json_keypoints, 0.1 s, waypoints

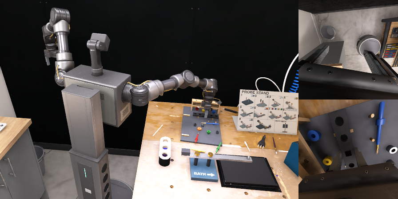R 596 -582 35, 0 0 -100, -98 -22 0, 35. L 308 576 344, 0 0 -100, 0 -100 0, 110. Base. Camera -1000 -755 1083, 79 32 -51, 39 -92 2
{"right": {"points": [595.9, -581.8, 155.3, 622.6, -576.1, 35.2, 568.5, -588.4, 35.4]}, "left": {"points": [308.4, 576.0, 464.1, 308.4, 511.0, 344.1, 308.4, 641.0, 344.1]}, "base": [0.0, 0.0, 0.000]}

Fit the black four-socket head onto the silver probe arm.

{"right": {"points": [595.6, -583.1, 184.5, 620.3, -577.4, 64.7, 572.0, -588.1, 64.4]}, "left": {"points": [308.4, 576.2, 463.9, 308.4, 511.2, 343.9, 308.4, 641.2, 343.9]}, "base": [0.2, 0.0, 0.000]}
